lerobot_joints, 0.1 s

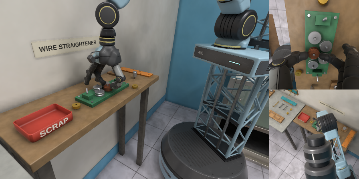R joints -7 38 -9 108 7 33 45, 700 -1 41, 2 -3 -100, 64 -77 4, 31, tips 0 -29 159, 30 99 174, 0 25 161, -30 95 176. Torso joints 484. Camera 785 585 307, -31 -85 -43, -95 32 4
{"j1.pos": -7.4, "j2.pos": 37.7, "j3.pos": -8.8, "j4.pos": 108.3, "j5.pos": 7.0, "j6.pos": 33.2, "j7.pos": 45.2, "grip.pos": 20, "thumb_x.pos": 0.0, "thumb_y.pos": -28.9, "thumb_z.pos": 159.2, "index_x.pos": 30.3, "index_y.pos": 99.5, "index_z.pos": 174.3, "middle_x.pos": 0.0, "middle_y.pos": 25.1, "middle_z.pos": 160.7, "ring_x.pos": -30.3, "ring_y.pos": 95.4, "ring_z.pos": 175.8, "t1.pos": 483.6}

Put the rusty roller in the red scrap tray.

{"j1.pos": -7.8, "j2.pos": 36.0, "j3.pos": -9.2, "j4.pos": 108.3, "j5.pos": 6.7, "j6.pos": 34.7, "j7.pos": 45.4, "grip.pos": 11, "thumb_x.pos": 0.0, "thumb_y.pos": -8.8, "thumb_z.pos": 147.3, "index_x.pos": 30.3, "index_y.pos": 96.3, "index_z.pos": 175.6, "middle_x.pos": 0.0, "middle_y.pos": -6.5, "middle_z.pos": 141.4, "ring_x.pos": -30.3, "ring_y.pos": 94.9, "ring_z.pos": 176.1, "t1.pos": 484.0}
